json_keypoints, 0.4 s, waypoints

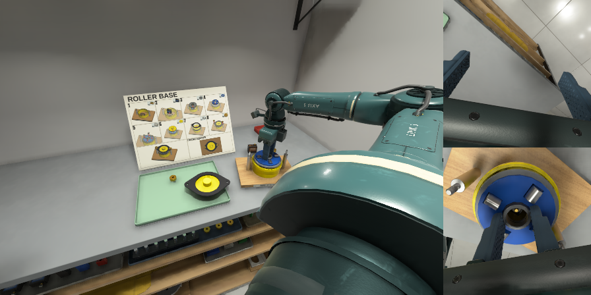R 316 -577 93, 0 0 -100, 5 -100 0, 32. L 443 98 324, 0 0 -100, 0 100 0, 110. Base. Head -48 35. Camera 89 -65 494, 55 -61 -57, -74 -67 0
{"right": {"points": [316.3, -576.4, 213.3, 314.4, -550.8, 93.2, 317.3, -603.0, 93.4]}, "left": {"points": [442.6, 98.4, 443.6, 442.6, 163.4, 323.6, 442.6, 33.4, 323.6]}, "base": [0.0, 0.0, 0.000], "head": [-0.835, 0.609]}

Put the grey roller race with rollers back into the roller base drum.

{"right": {"points": [315.9, -575.8, 206.3, 314.9, -566.3, 86.2, 316.0, -586.3, 86.3]}, "left": {"points": [442.5, 98.5, 443.7, 442.5, 163.5, 323.7, 442.5, 33.5, 323.7]}, "base": [0.1, 0.1, 0.000], "head": [-0.832, 0.610]}
